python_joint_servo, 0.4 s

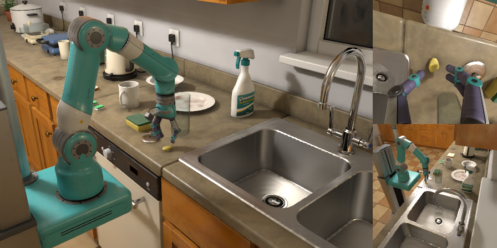R joints 3 8 120 -16 61 -125, 360 -16 217, 0 0 -100, -27 96 0, 38, tips 0 -26 122, 10 26 123, -10 26 123. Torso joints 524. Camera -276 -915 777, 57 71 -42, 78 -63 0
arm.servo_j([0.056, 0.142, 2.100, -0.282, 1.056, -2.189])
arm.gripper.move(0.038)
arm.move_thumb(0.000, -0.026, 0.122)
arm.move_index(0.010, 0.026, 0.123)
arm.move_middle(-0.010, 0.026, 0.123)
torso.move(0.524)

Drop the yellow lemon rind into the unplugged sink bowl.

arm.servo_j([0.062, 0.211, 2.156, -0.236, 0.906, -2.150])
arm.gripper.move(0.036)
arm.move_index(0.010, 0.025, 0.123)
arm.move_middle(-0.010, 0.025, 0.123)
